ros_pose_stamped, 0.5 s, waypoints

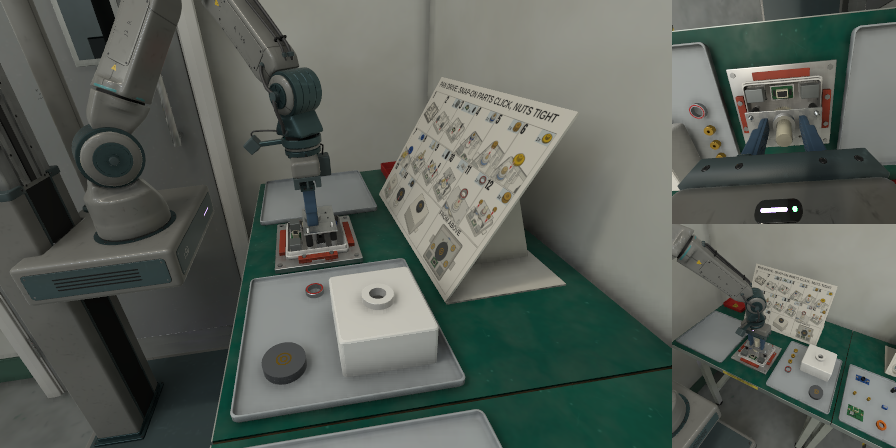R 442 -113 69, 0 -1 -100, -1 100 -1, 43. Base. Camera 447 -750 376, 6 88 -47, 99 -11 -9
pose: {position: {x: 0.4424, y: -0.1129, z: 0.0685}, orientation: {x: -0.005, y: 1.000, z: -0.004, w: 0.002}}
gripper: {position: 0.0430}
base: {forward: 0.0000, left: 0.0000, turn_left: 0.000}

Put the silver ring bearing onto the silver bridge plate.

pose: {position: {x: 0.4427, y: -0.1129, z: 0.0954}, orientation: {x: -0.005, y: 1.000, z: -0.004, w: 0.002}}
gripper: {position: 0.0427}
